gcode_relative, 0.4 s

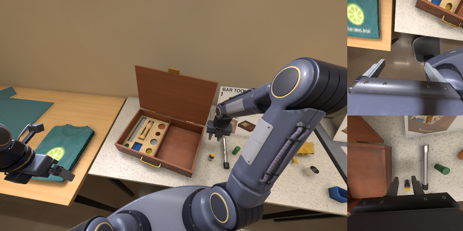R 361 -323 122, 0 0 -100, -41 -91 0, 35. L 272 330 301, 0 0 -100, -34 -94 0, 110. Base. Head -14 50. Camera 46 -18 765, 62 -15 -77, -24 -97 0

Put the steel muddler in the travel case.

T1 G91 G1 X-36.9 Y-63.2 Z-13.0 A0.0 B-0.2 C1.6 S34.7
T2 G91 G1 X-0.2 Y-0.3 Z0.1
